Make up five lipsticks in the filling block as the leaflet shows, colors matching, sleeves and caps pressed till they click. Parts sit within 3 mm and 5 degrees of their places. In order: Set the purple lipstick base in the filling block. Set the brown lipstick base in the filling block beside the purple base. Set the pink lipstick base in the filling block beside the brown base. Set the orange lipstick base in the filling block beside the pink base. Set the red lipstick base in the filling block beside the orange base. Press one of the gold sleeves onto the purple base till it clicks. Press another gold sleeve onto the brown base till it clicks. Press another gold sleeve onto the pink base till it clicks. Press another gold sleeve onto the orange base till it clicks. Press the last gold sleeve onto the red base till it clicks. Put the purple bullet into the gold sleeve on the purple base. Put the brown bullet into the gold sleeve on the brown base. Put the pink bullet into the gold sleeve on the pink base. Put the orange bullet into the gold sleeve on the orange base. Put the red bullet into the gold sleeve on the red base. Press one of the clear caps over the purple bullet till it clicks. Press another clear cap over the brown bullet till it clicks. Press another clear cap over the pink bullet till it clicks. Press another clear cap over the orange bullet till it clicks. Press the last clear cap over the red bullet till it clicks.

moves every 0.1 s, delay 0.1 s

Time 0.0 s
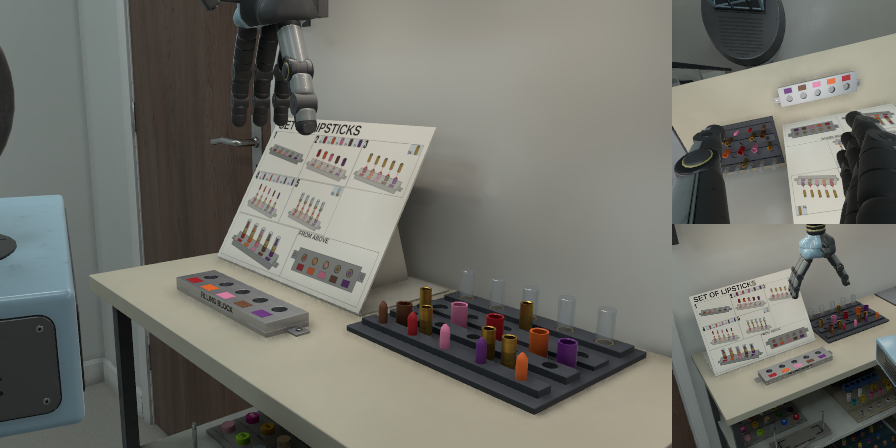C511 R482505461500600500459500591152t500408676i530590678m500590678r470590678e440376372

hold
Ri500503499r500503499
Ri500513494r500513494
Ri500520490r500520490
Ri500527483r500527483
Ri500521485r500521485
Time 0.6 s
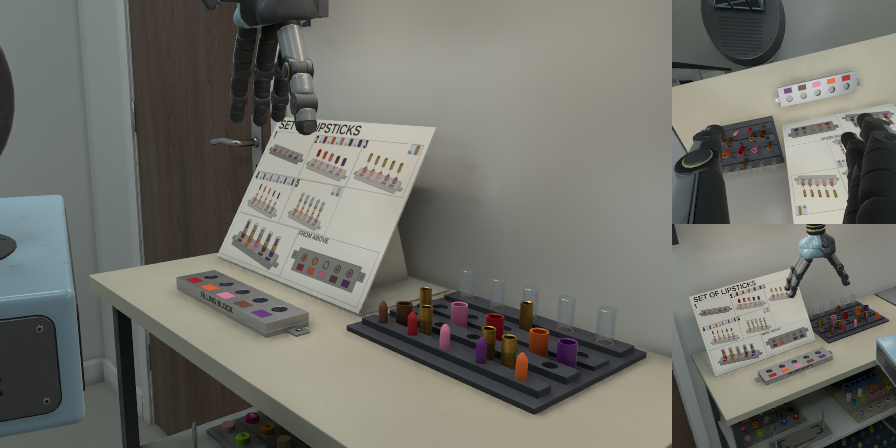C511 R482505461500600500459500591152t500408676i530606671m500590678r470606671e440376372

Ri500514489r500514489
Ri500507494r500507494
hold
hold
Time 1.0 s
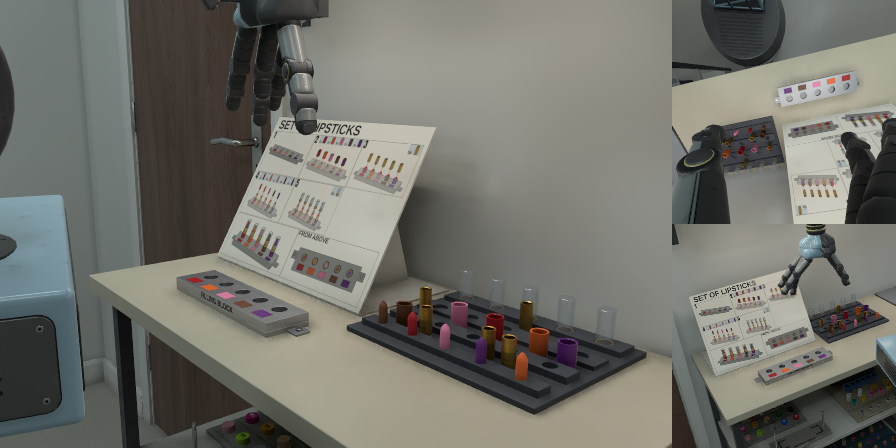C511 R482505461500600500459500591152t500407676i530624658m500590678r470624658e440376372

R503511499501498500500t500504500m500497500
R509530498501495501500t500507500m500493500
R513545496502493501500t500510500m500490500
R515549496502493502500t500510500m500490500
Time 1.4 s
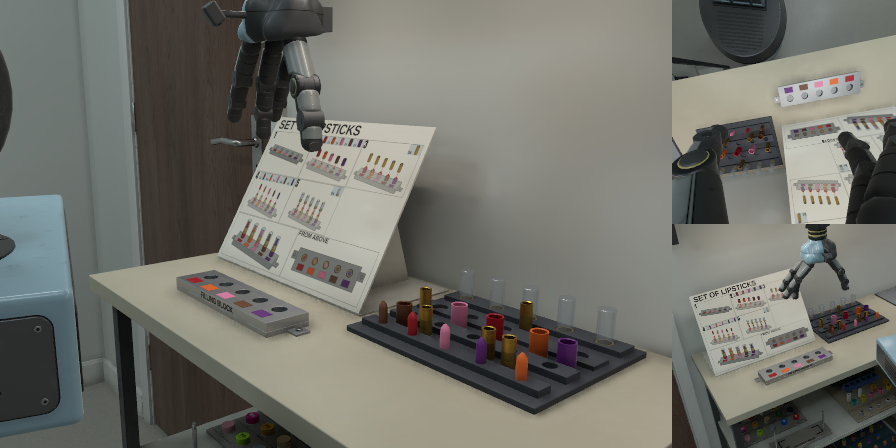C511 R484512461499600501455499589148t500413676i530624657m500584679r470624657e442376374

R514547496503493501500t500509499m500490499
R514547496502492501500t500508499m500490499
R510537497502494501500t500507500m500490500
R505518498t500506500m500490500
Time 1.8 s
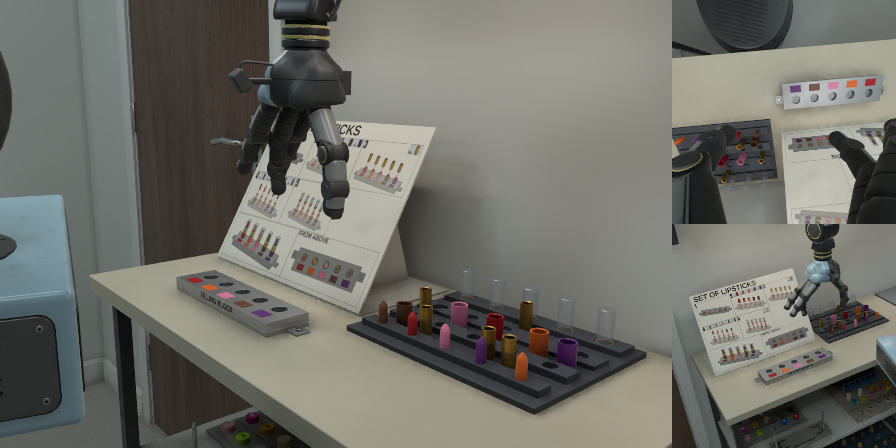C511 R490532460497600503446495584124t500424676i530624657m500571678r470624657e451380385

Rt500507500m500489500
Rt500508500m500489500
Rt500508500m500489500
R500500500t500508499m500489500
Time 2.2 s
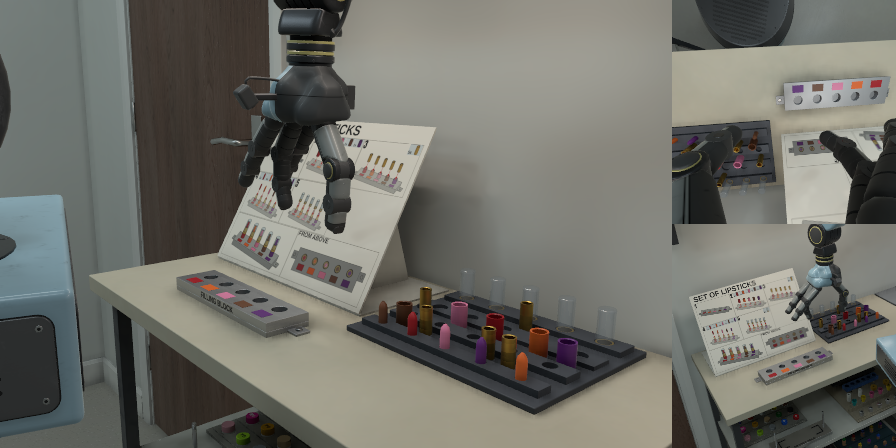C511 R491534459497600504445494583103t500432676i530624657m500558678r470624657e453382387

Rt500508500m500488500
Rt500509500m500488500
Rt500509500m500488500e496502498
R500499500t500510500m500489500e494506495
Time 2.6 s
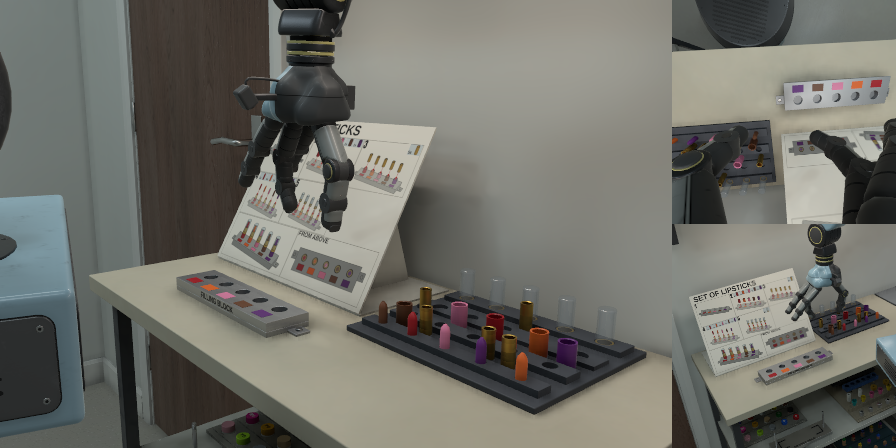C511 R491534459497600505445494583083t500439676i530624657m500546678r470624657e453382387

Rt500509500m500489500e493510492
Rt500510500m500488500e493512489
Rt500510500m500494500e493514489
Rt500511500m500495500e492515489
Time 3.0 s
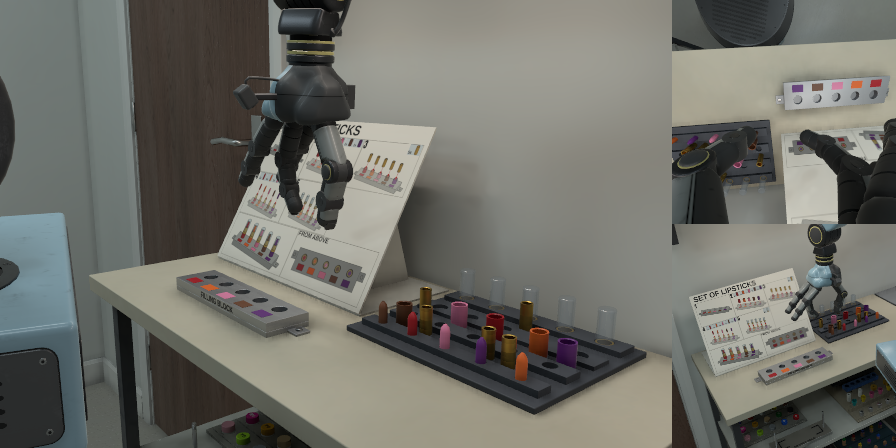C511 R491534459497600505445494583056t500451676i530624657m500530678r470624657e451385384

R500500500t500512500m500496500e493515490
Rt500512500e494513491
Rt500512500e496510494
R500500500t500506498i500499501m500490497r500499501
